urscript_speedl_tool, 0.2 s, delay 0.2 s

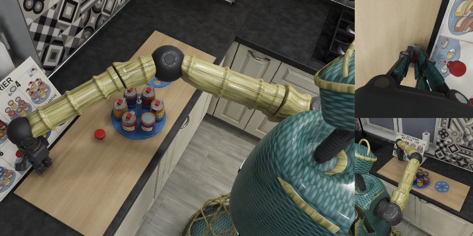R -367 1074 473, 0 100 0, -84 0 54, 15. Base. Camera 2036, 9 83 55, 99 -11 0

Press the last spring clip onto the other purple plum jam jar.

speedl(in_tool([-0.091, -0.052, -0.108, 0.00, 0.00, -0.07]), a=5)
rq_move(254)
set_base([0.000, 0.000, 0.00])
